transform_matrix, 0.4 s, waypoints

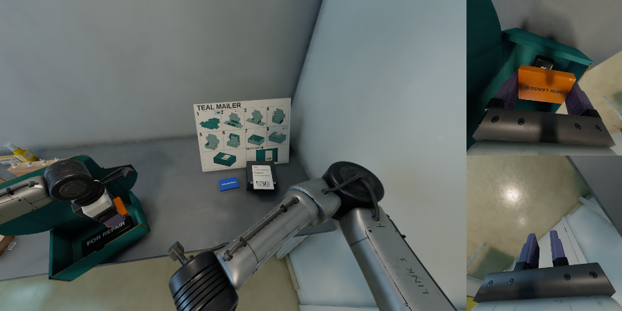R 250 40 899, 0 0 -100, 86 -50 0, 22. L 449 380 875, 0 -1 -100, -72 -70 0, 78. Head 0 47. Camera 240 0 1354, 68 0 -73, 0 -100 0
right matrix: 0.503 0.864 0.002 0.250 0.864 -0.503 -0.003 0.040 -0.002 0.003 -1.000 0.899; gripper: 0.022
left matrix: 0.698 -0.716 -0.001 0.449 -0.716 -0.698 -0.006 0.380 0.004 0.005 -1.000 0.875; gripper: 0.078
head: -0.001 0.821

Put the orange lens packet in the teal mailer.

right matrix: 0.505 0.863 0.002 0.250 0.863 -0.505 -0.004 0.040 -0.002 0.004 -1.000 0.898
left matrix: 0.606 -0.795 -0.003 0.382 -0.795 -0.606 -0.001 0.465 -0.001 0.003 -1.000 0.873; gripper: 0.077
head: 0.002 0.821
